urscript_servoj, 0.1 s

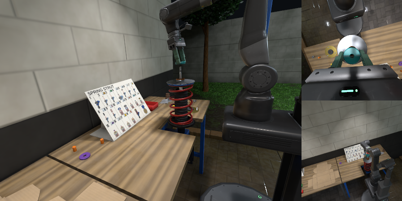R joints -4 14 89 3 92 13, 399 -30 378, -25 4 -97, 17 99 0, 53. Torso joints 518. Base. Camera 165 751 418, 47 -83 -30, -88 -47 -8
servoj([-0.0635, 0.2387, 1.5589, 0.0602, 1.5974, 0.2254])
rq_move(132)
set_torso([0.518])
set_base([0.000, 0.000, 0.0000])

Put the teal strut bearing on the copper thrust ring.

servoj([-0.0628, 0.2430, 1.5698, 0.0600, 1.5822, 0.2236])
rq_move(156)
set_base([0.000, 0.000, -0.0002])
